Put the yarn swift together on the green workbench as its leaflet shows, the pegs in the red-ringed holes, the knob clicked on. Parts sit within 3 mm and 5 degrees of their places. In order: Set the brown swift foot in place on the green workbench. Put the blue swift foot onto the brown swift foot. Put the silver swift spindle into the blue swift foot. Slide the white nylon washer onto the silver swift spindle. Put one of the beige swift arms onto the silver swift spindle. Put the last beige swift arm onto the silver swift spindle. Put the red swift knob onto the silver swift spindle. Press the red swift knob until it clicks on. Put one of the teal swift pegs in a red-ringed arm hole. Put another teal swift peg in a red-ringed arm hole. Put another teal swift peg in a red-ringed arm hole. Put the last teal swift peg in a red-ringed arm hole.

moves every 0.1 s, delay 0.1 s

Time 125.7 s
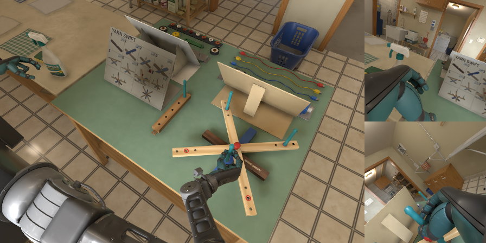C554 R542682348520524595598501479010t515533624i524558626m506558625r490542557e511610245 L327673449577563502502501400050t515486624i524420626m507420625r490460566e276671338

R526510448499506500500t501507498m500497499r500500501
R523508454500506499500
R519507463500505500500
R514505473500503500500t500506498i499497499
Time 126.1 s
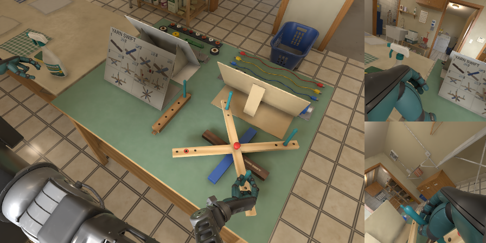C554 R553686328528524593596501471010t515533624i524558626m507558625r490543557e510602243 L327673449577563502502501400050t515486624i524420626m507420625r490460566e276671338

R509503483500502500500r500499500
R504502491
R502501497t501507498
Rt501509498i499496499m499496498
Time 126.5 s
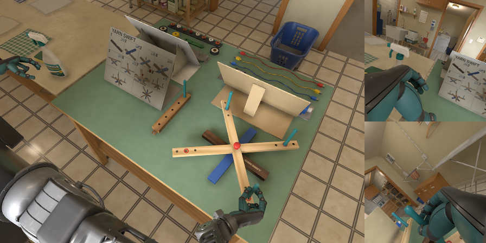C554 R559688317531524592595501468010t515533624i524558626m507558626r490542558e510600243 L327673449577563502502501400050t515486624i524420626m507420625r490460566e276671338

R500500501500501500500t501510498i499495499m499495498r500501499
Rt501510497i499495498
Rt501509497m500496498r500501498
hold
